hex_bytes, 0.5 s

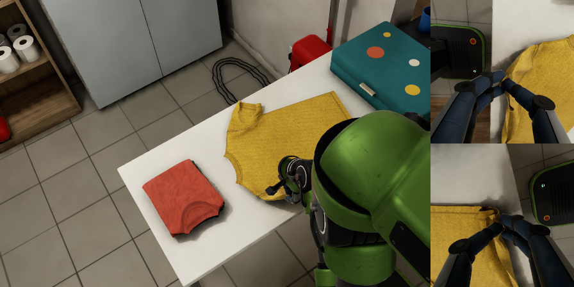R 342 1092 727, -5 99 15, 33 16 -93, 0, tips 0 -7 146, 12 4 148, -12 4 147. L 85 1033 557, -3 100 7, -50 -8 86, 0, tips 0 7 146, 12 -4 148, -12 -1 146. Base. Camera 1136, -9 81 58, 99 12 0

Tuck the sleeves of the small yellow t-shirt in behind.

80476D7E67317FE802FFF800800800800800800800800800791A4F726855815801FFB800800800800800800800800800800800800
